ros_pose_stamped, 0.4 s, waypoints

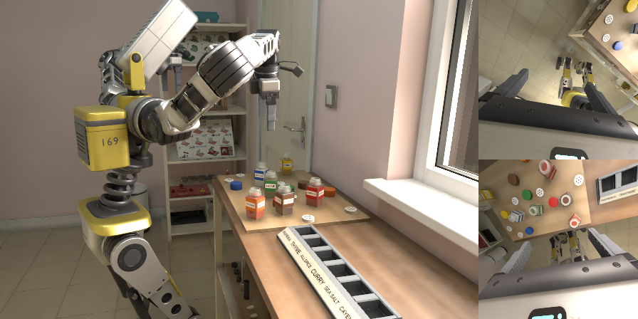R 310 -293 304, 13 15 -98, -45 -87 -19, 110. L 280 259 360, 0 0 -100, 0 -100 0, 110. Base. Camera -340 -1083 452, 56 79 -25, 82 -58 0
right_pose: {position: {x: 0.3102, y: -0.2929, z: 0.3042}, orientation: {x: -0.966, y: 0.240, z: -0.046, w: 0.088}}
right_gripper: {position: 0.1100}
left_pose: {position: {x: 0.2800, y: 0.2594, z: 0.3602}, orientation: {x: 1.000, y: 0.000, z: 0.000, w: 0.001}}
left_gripper: {position: 0.1100}
base: {forward: 0.0000, left: 0.0000, turn_left: 0.000}

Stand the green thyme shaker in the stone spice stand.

right_pose: {position: {x: 0.3228, y: -0.3379, z: 0.2713}, orientation: {x: -0.918, y: 0.361, z: -0.024, w: 0.160}}
left_pose: {position: {x: 0.2802, y: 0.2594, z: 0.3600}, orientation: {x: 1.000, y: 0.000, z: 0.000, w: 0.000}}
